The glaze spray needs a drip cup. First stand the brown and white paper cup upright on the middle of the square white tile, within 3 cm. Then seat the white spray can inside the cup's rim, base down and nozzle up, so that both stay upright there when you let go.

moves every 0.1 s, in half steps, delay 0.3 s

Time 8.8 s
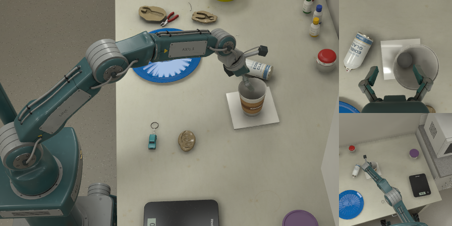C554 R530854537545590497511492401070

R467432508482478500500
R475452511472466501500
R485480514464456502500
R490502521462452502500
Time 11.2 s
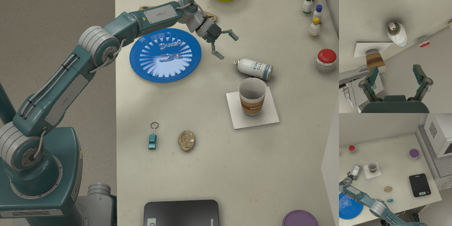C554 R516852571573557461560474576070

R519536492
R511520491500498500500
hold
hold
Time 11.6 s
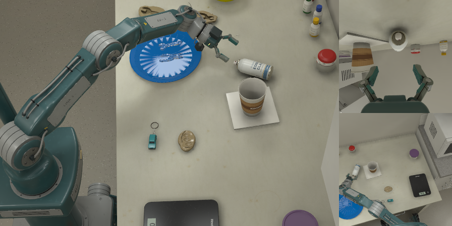C554 R519860573579547461544500590070

hold
R504512504
R511528505500498500500
R516538500
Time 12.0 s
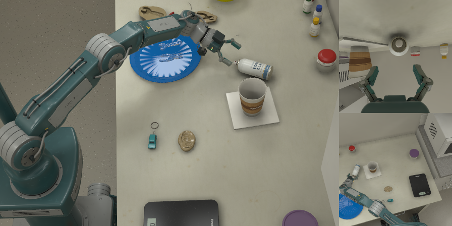C554 R521863572579547461544500590070

R518536496
R515532492
R513522492
R507510493
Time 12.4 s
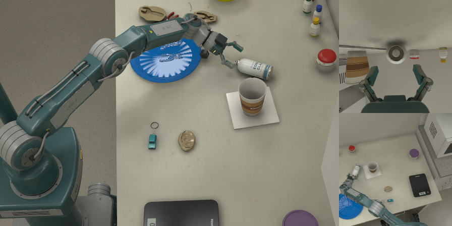C554 R523869573580547462543500590070

hold
R498496498
hold
hold
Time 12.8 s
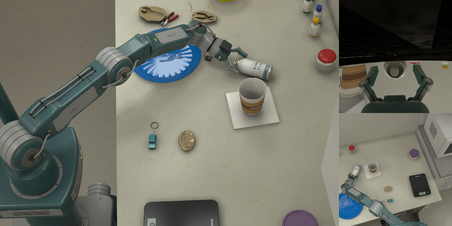C554 R526875572580547462543500590070

R498494496500500500460
R498494496500500500460
R498496498500500500460
R498496498500500500460
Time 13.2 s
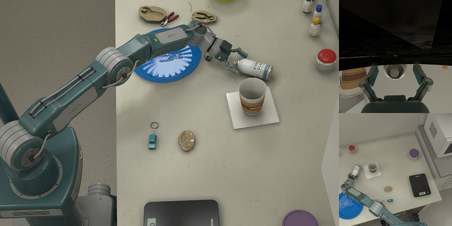C554 R526875572580547462543500590070

R498498498502498500490
R498498496502498500490
R498492496500500500490
R498466498
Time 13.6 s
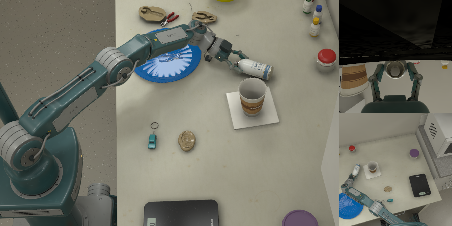C554 R526875572580547462543501590048

R498434498
R498424498
R498436496
R498462496
